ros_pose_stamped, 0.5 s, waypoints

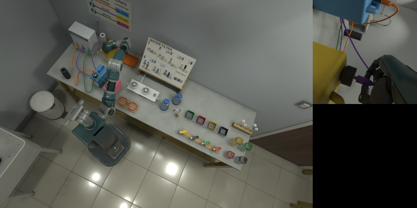R 497 -568 1014, 92 6 -39, -4 100 5, 1, tips 16 36 105, 18 60 107, 6 45 62, -10 43 56, -22 42 51. Base. Camera -374 27 2400, 12 -33 -94, -76 -63 12
pose: {position: {x: 0.4968, y: -0.5676, z: 1.0144}, orientation: {x: -0.004, y: 0.834, z: 0.033, w: 0.551}}
gripper: {position: 0.0015}
thumb: {thumb_x: 0.0164, thumb_y: 0.0361, thumb_z: 0.1047}
index: {index_x: 0.0183, index_y: 0.0596, index_z: 0.1068}
middle: {middle_x: 0.0063, middle_y: 0.0454, middle_z: 0.0623}
ring: {ring_x: -0.0102, ring_y: 0.0433, ring_z: 0.0557}
little: {little_x: -0.0221, little_y: 0.0421, little_z: 0.0505}
base: {forward: 0.0000, left: 0.0000, turn_left: 0.000}

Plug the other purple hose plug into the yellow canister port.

pose: {position: {x: 0.4950, y: -0.5683, z: 0.9994}, orientation: {x: 0.001, y: 0.832, z: 0.040, w: 0.554}}
gripper: {position: 0.0000}
thumb: {thumb_x: 0.0205, thumb_y: 0.0562, thumb_z: 0.0925}
index: {index_x: 0.0232, index_y: 0.0386, index_z: 0.0919}
middle: {middle_x: 0.0063, middle_y: 0.0455, middle_z: 0.0622}
ring: {ring_x: -0.0103, ring_y: 0.0435, ring_z: 0.0556}
little: {little_x: -0.0217, little_y: 0.0421, little_z: 0.0504}
base: {forward: -0.0001, left: 0.0000, turn_left: 0.000}
